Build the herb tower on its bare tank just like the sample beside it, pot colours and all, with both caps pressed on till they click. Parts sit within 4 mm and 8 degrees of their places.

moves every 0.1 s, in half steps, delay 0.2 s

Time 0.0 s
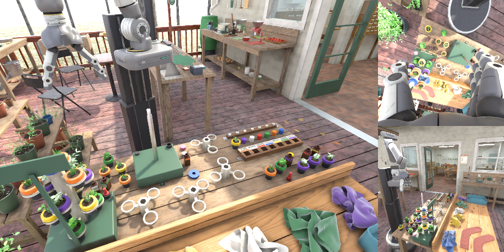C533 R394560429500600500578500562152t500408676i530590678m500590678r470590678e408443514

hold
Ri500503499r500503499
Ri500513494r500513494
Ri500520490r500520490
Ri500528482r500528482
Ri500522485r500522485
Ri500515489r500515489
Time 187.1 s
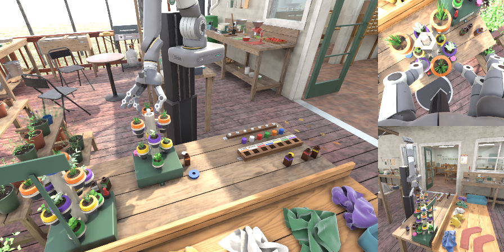C533 R449606453489588454403500525063t500456676i530610668m500542678r470613667e474450509

R502450500
R503452503
R502458500502502499500i500502499
R506464501504506499500
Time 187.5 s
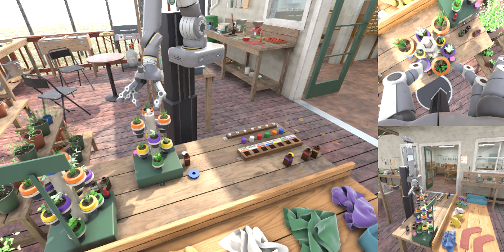C533 R449599453489588454403500525064t500455676i530623658m500542678r470624658e477446516

R513474507507512498500
R522482512511518497500
R524486510511520497500
R525498506509518496500
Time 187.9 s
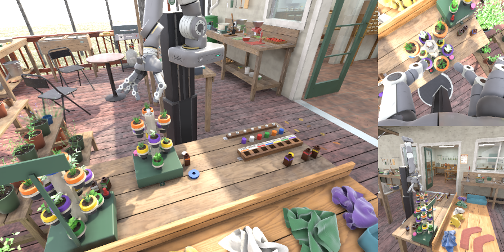C533 R451591454487590458405500530064t500455676i530624657m500542678r470624657e480442527

R524510502507516496500
R523512500505516495500
R520512501505514497500
R522512503505514497500
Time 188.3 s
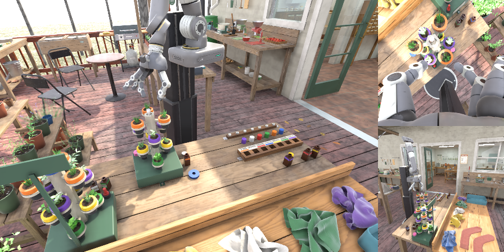C533 R456590456484593467410500543064t500455676i530624658m500542678r470624657e484441528

R522512502505516497500
R520510501505516497500e503504486
R520510501504514499500e501504488
R515510500502510499500e504504483
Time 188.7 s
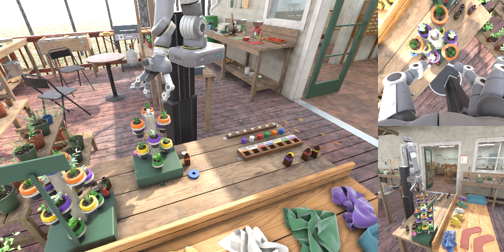C533 R461592456482594472416500554064t500455676i530624658m500542678r470624657e487442523

R513512497500506500500e507504481
R512512495500506500500e509506482
R512512495500506500500
R514510495500506500500
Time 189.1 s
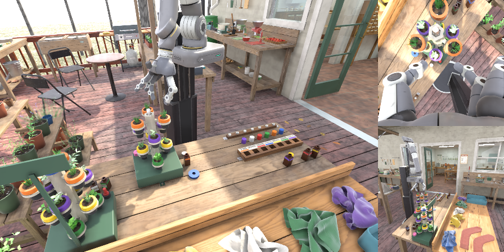C533 R464595456481595475421500561064t500455676i530624658m500542678r470624657e488443520

R514510495500506500500
R514512495500506498500e520504476
R513512497500508498500e534506471
R512510493500508500500e542506473
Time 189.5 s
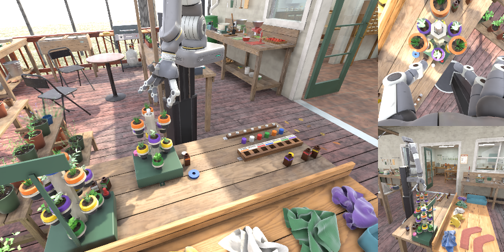C533 R467597455480595476424500565064t500455676i530624658m500542678r470624657e491444516

R512508493500506502500e537506476
R512510495500506502500e532508479
R509510496500506500500e530508481
R512510495500506500500e527508482
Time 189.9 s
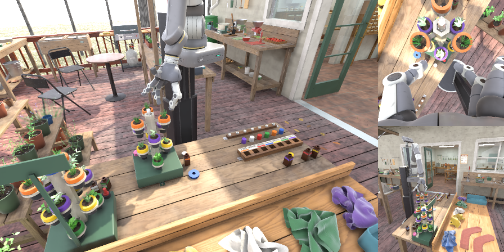C533 R470600454479595477428500569064t500455676i530624658m500542678r470624657e498445510

R511510497500508500500e525508482
R511510497502508500500e525508482
R519520488500510500500
R531536477500516502500
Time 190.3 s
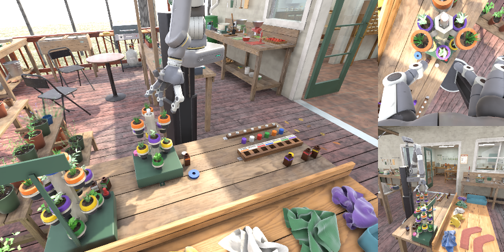C533 R472602453478595479431500573064t500455676i530624658m500542678r470624657e504447506

R538542470500520502500
R540542471500522502500
R544554464500528500500
R558576449500538500500
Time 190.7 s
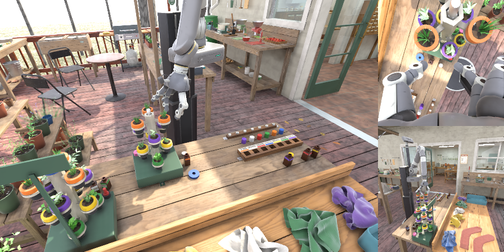C533 R478609449475595482441500580064t500455676i530624658m500542678r470624657e516453496

R565592438500544498500
R564598436501548496500
R550602442501554490500e537606429
R536606447500558484500e511608431
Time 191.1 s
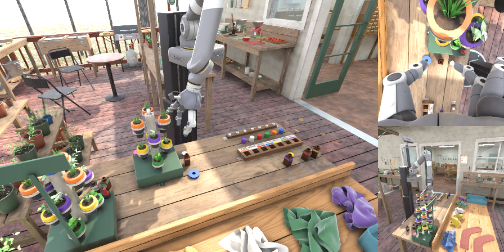C533 R490625438471595490465499594064t500455676i530624658m500542678r470624657e532470481

R524604454499554481500e493602438
R513598466497546481500e480592448
R505582479496532484500e485574463
R499564489496518491500e492560475
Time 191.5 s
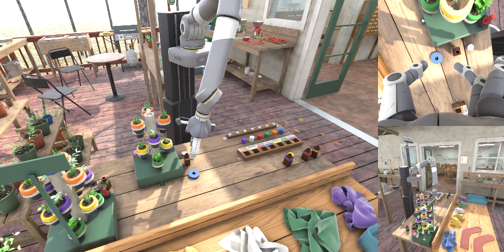C533 R500649427478598502508499600064t500455676i530624658m500542678r470624657e538494466

R497538495e495536486
R496514499e495512495
hold
hold
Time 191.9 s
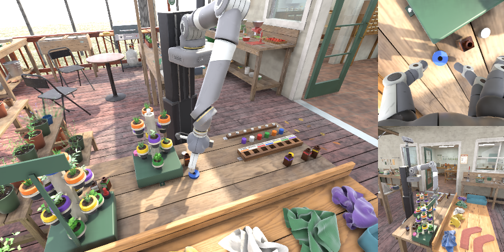C533 R501664424486599504524500597064t500455676i530624658m500542678r470624657e537509460

hold
hold
hold
R500518500e507518498
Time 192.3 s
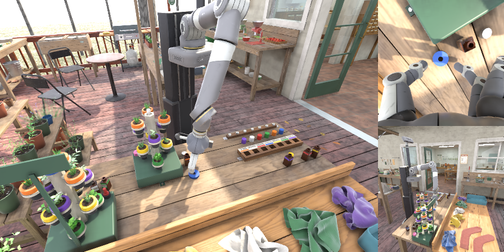C533 R501664424486599503524500597064t500455676i530624658m500542678r470624657e537509460

R500538500e514538495
R502546500e512548493
R502542500e512544495
R500536502e507538496
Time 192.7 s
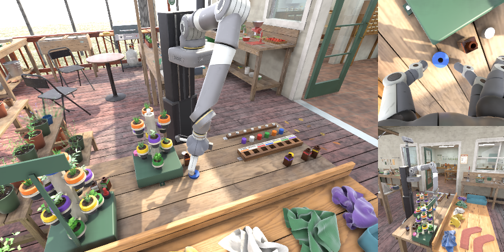C533 R501668424486599503524500597064t500455676i530624658m500542678r470624657e538513460

R500532500t500504500m500496500
R500522500t500505500m500495500
R500512500
R500506500t500505500m500495500
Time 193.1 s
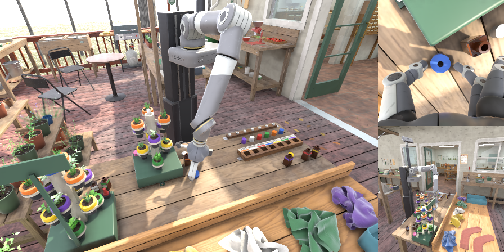C533 R501677424486599504524500597063t500456676i530624658m500542678r470624657e540522459

R500504500t500505500m500495500
Rt500505500m500495500
Rt500505500m500495500
Rt500505500m500495500
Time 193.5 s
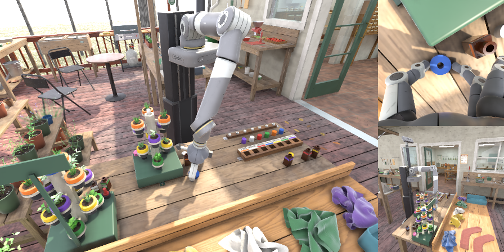C533 R501679424486599503524500597052t500461676i530624658m500537678r470624657e540523458

Rt500501500m500497500
R500498500t500504499i500499501m500491498r500496504
R500480500t500508498i500494505m500485496r500493506
R500456500t500509498i500490508m500485496r500493506
R499434498500502500500t500511497m500485496r500492506
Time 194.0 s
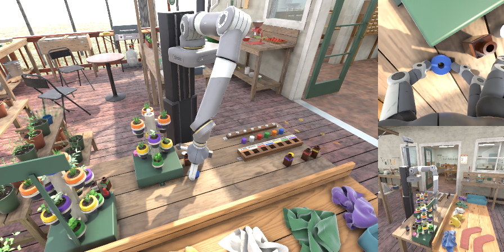C533 R501679424486599503524500597047t500464676i530623658m500534678r470624657e540523458

R496418493500504500500i500492506r500492506
R493402480500506500500i500492505r500492506
R487390470502510500500i500492505r500492505e510434525
R482384466502510500500t500510498i500492505r500492505
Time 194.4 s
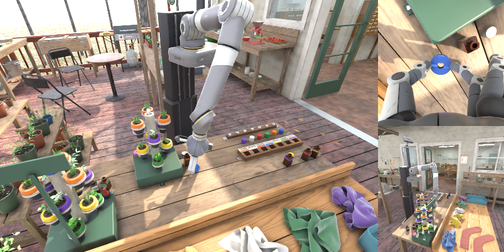C533 R501665423486599503525501597045t500464676i530614666m500533677r470615665e541512461

R477382467502512500500i500492505r500492505
R469384474502512500500i500493504r500492504
R466384481502510500500
R460384488502508500500
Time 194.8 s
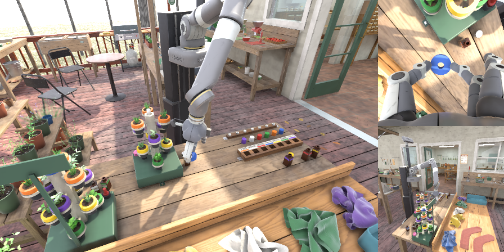C533 R497639416487599504533500594045t500464676i530604672m500533677r470605671e543497467

R454384495500506500500i500498501r500495502e476436529
R449386506e469434531
R443390514502500500500e471438534
R435400527502496500500e468440535
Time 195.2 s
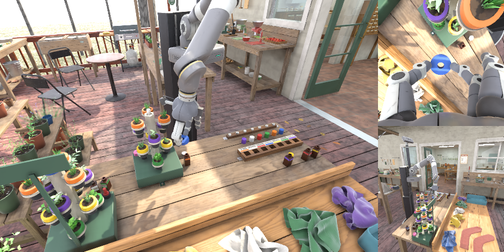C533 R488614413487599505538500592045t500464676i530600675m500533677r470598675e540483474

R430410542502494500500e463440540
R421428559502490500500e459442541
R417448568502486500500e455448540
R423474569502486500500
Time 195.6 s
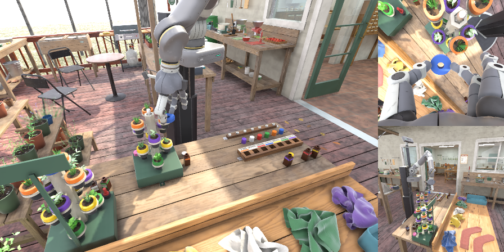C533 R474591419487599505536500593045t500464676i530599675m500533677r470595676e532468483

R432498563502488500500
R454520542501492502500
R478532521
R494524509
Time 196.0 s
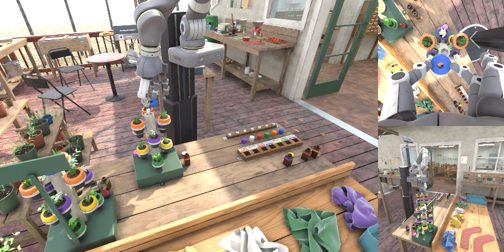C533 R457584434487599504526500597045t500464676i530599675m500533677r470595676e522459490

R500508502500500500500
hold
R500498500
hold
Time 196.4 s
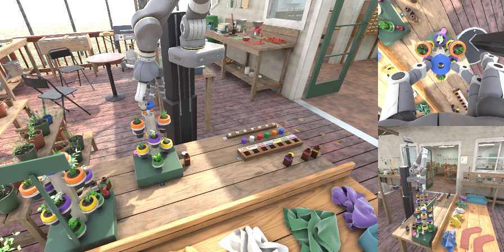C533 R454589436486599504525500597045t500464676i530599675m500533677r470595676e520460488

hold
hold
hold
R500508500498500501500
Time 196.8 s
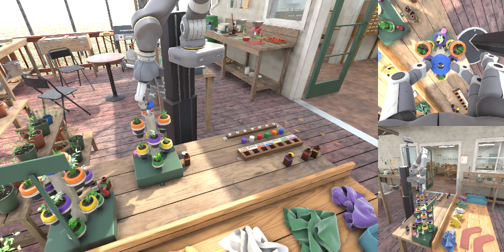C533 R454589436486599504525500597045t500464676i530599675m500533677r470595676e520460488

R500516500496500501500
R500518500
R498516501
R500516500
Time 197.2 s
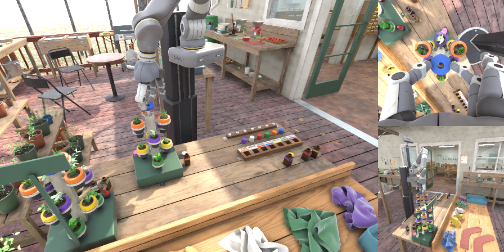C533 R454591436486599502525501597045t500464676i530599675m500533677r470595676e520460487

R500520500
R500520500
R500518500
R500512500
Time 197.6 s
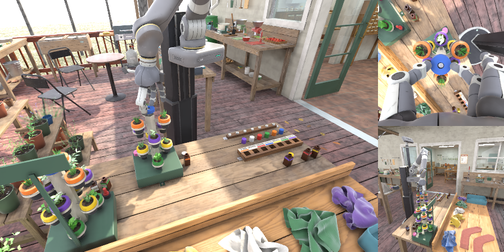C533 R454595436486599502525501597045t500464676i530599675m500533677r470595676e520462485

hold
hold
hold
R500500500t500505499m500493499
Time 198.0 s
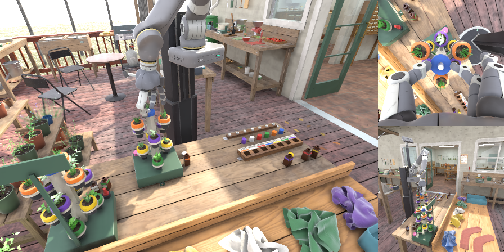C533 R454597436486599502525502597045t500465676i530599675m500533677r470595676e519463484

R500502500t500499500m500499500
Rt500498500m500501500
Rt500497500m500502500
Rt500496500m500504500
Rt500492500i500507496m500508500r500508496
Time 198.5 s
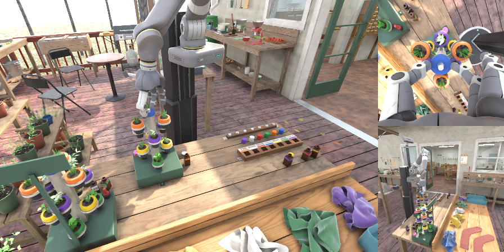C533 R454598436486599502525502597049t500462676i530599675m500535678r470595676e519463484

Ri500515491r500516491
Rt500495500i500516490r500517490
Ri500515490r500516490
R500490500t500508500i500514489m500492500r500517488
R500468500t500502500m500498500r500512491
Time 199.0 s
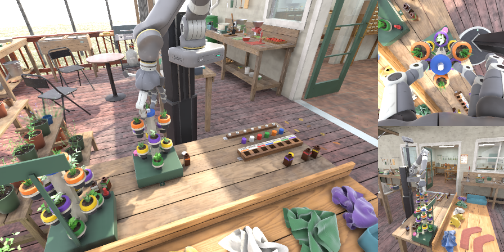C533 R454598436486599502525502597063t500456676i530611668m500542678r470608669e519463484

R503452505500498500500t500505499i500504496m500493499r500504497
R507450512500494502500t500505500i500502498m500495500r500502498
R516464525501488504500r500502498
R529490542502478507500m500496501e510466550
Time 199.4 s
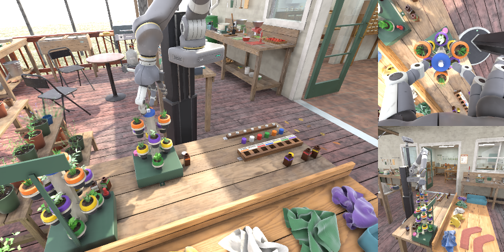C533 R454592437486599502524502597056t500459676i530623658m500538678r470623659e520460487

R541520560502470509500t500505500m500496500e510468550
R552544573501462511500t500502499r500502498
R558566574501458513500t500507499i500495504m500491498r500499500
R559586562501456513500t500501500i500501500m500499500r500502498
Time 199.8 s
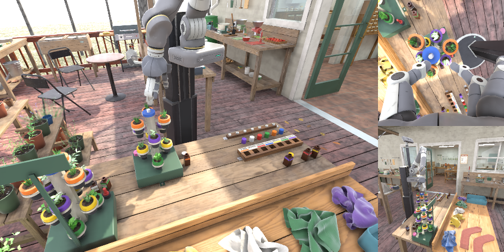C533 R460589446481598499508502600045t500464676i530624657m500532678r470622659e522453498

R553600544501458513500t500504500i500498501m500494499r500502498
R545608526499462512500t500499501i500503497m500504501r500503497
R540612514498466510500r500505496
R539616508496468507500m500504501e479578402
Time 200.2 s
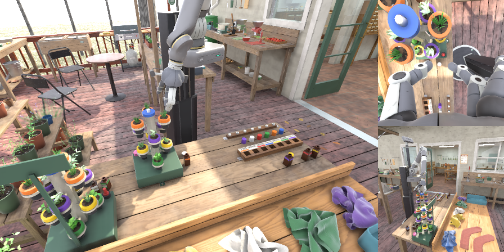C533 R472608459473596492475501597036t500468675i530623659m500527677r470620661e526455497

R538616503496468507500r500505496e486596400
R538618497495470505500r500505496e477608403
R533616498495472505500r500503497e463616410
R527610499495476505500e474620423
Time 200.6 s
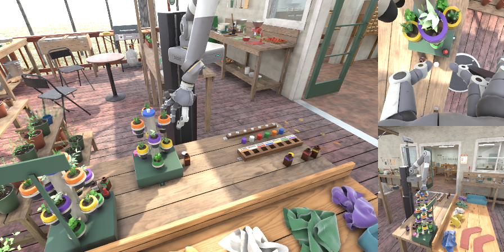C533 R481633462469593483450499587040t500467676i530624657m500530678r470622659e524472476

R519596499497484503500
R513576497498490501500r500503497
R507550498
R500520500
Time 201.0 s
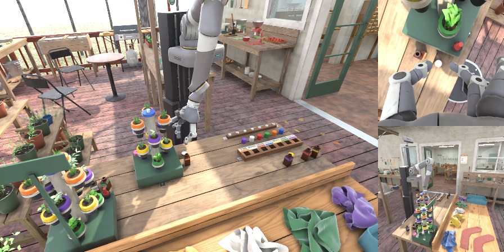C533 R487657462468591475436499577040t500467676i530624657m500530678r470622659e522498460

hold
hold
R500500500
hold
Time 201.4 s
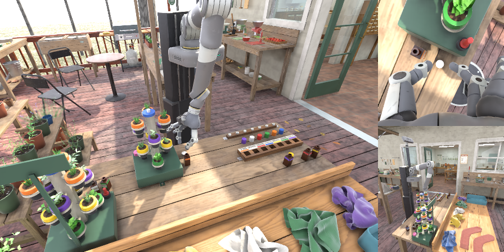C533 R488664461469591473434500576040t500467676i530624657m500530678r470622659e522505457

hold
hold
R500518500
R500538500
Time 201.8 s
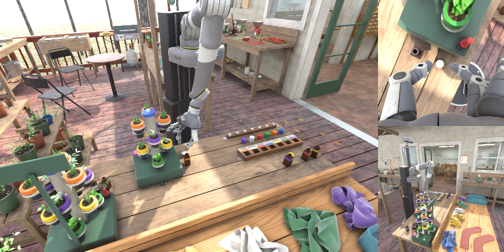C533 R488664461469591473434500576040t500467676i530624657m500530678r470622659e522505457

R500546498
R502542499
R502536500
R500532500t500505500m500496500r500503498
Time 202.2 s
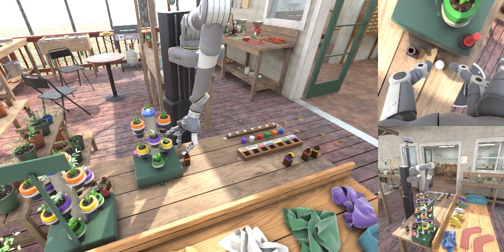C533 R488671461469591474435500576040t500467676i530624657m500530678r470622659e521512455

R500522500m500495500
R500512500t500505500m500495500
R500506500t500505500m500495500
R500504500t500505500m500495500
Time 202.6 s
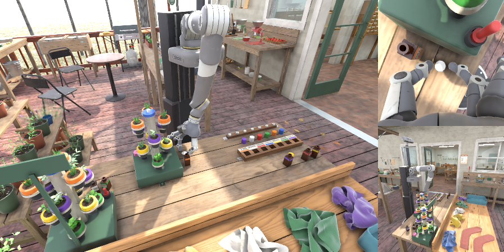C533 R488678461469591473435500576035t500470676i530624657m500528678r470623658e521520453

Rt500505500m500495500
Rt500505500m500495500
Rt500502499i500500501m500497499
R500502502t500505498i500498502m500492497r500496503
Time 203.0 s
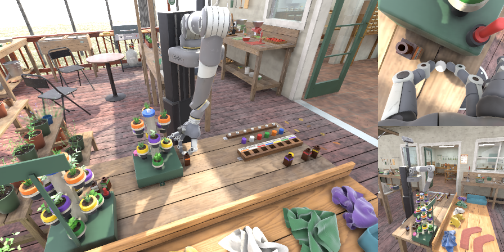C533 R488678461469591473434500576024t500475676i530624657m500522679r470625657e521521453

R500498502t500508497i500493506m500486495r500493506
R500478502t500510497i500493506m500485495r500492506
R500452500t500509497i500492506m500488496r500492506
R499430498t500506498i500492506m500493497r500492506
R496416493t500504499i500492506m500494498r500492505
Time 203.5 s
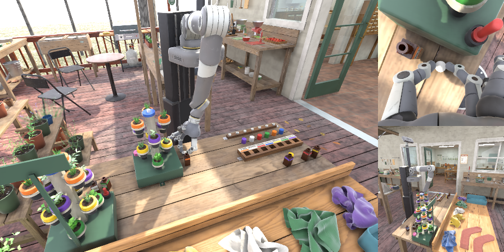C533 R488677461469591473435500576022t500476676i530620661m500521678r470619662e521519454

R491400485500502500500t500505499i500492505m500493498r500492505e503388538
R486388480500506500500t500506498i500492505m500490497r500492505e507374553
R485382478500506500500t500508497i500492505m500489496r500493504e506372567
R484382475500506500500t500509497i500492505m500487495r500493504e509376581
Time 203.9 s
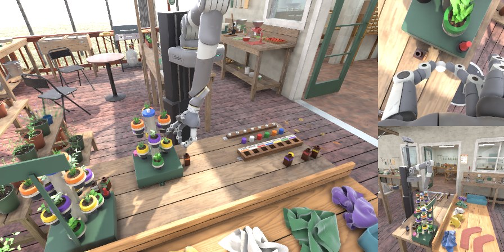C533 R487658459469591473435500576022t500476676i530611668m500521678r470609668e521498459

R482380475t500510497i500492505m500485495r500493504
R479378476t500509497i500494503r500494503
R478386480i500496502r500494503
R477396484
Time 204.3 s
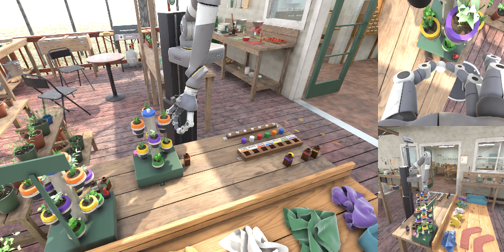C533 R483631454469591474438501578021t500476676i530601674m500521678r470601673e521471477

R473398483501494502500i500497501
R464396481500486502500
R448398479500478500500
R427410469500470500500
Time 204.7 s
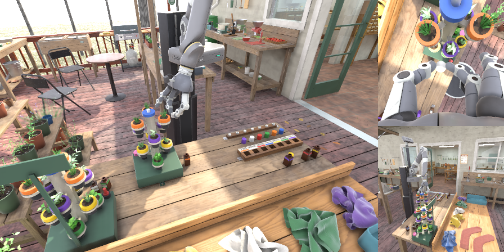C533 R478607451469591474436500577021t500476675i530597676m500521678r470596676e526453499

R419428461500466502500
R431456464500472502500e438486515
R450480471500480502500
R461492474500484502500
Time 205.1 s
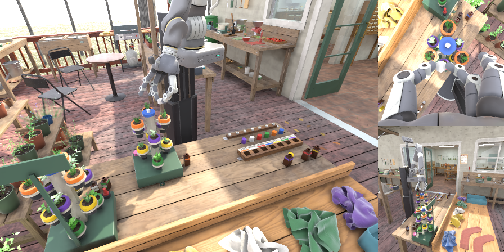C533 R464587444476591468421501561021t500476675i530595676m500521678r470595676e514444515

R470508480500486500500
R478526488500490500500e463510474
R489522495e480508481
Rt500508498m500487496e493502494
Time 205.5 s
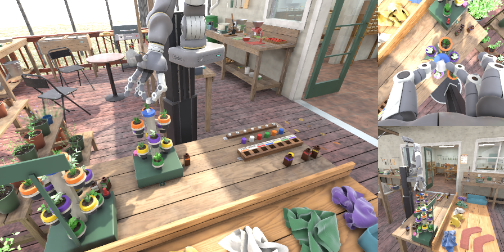C533 R455585438480591465413500550021t500476675i530595676m500521678r470595676e504444512

Rt500507498m500489496r500499501
Rt500503499m500493498
Rt500504499i500503498r500503499
Ri500505498r500505498
